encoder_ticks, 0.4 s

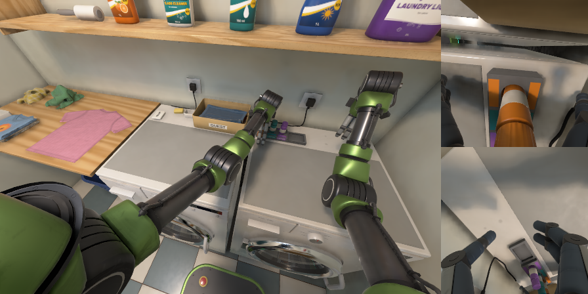R joints 8 58 77 -11 -96 -168, 748 -340 139, 0 0 -100, -90 43 0, 62, tips 0 -40 145, 12 39 146, -12 39 146. L joints -20 62 45 -14 -69 -159, 799 -18 11, 0 0 -100, 100 1 0, 126, tips 0 102 127, 12 -102 129, -12 -102 129. Torso joints 427. Base. Camera 113 20 583, 66 19 -73, 27 -96 0
2142,2704,2928,1920,955,137,62,0,-40,145,12,39,146,-12,39,146,1817,2749,2562,1887,1263,241,126,0,102,127,12,-102,129,-12,-102,129,427,0,0,2048

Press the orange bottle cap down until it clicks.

2142,2704,2928,1920,955,137,63,0,-40,145,12,39,146,-12,39,146,1817,2745,2563,1887,1266,243,126,0,103,126,12,-101,129,-12,-102,129,427,0,0,2048
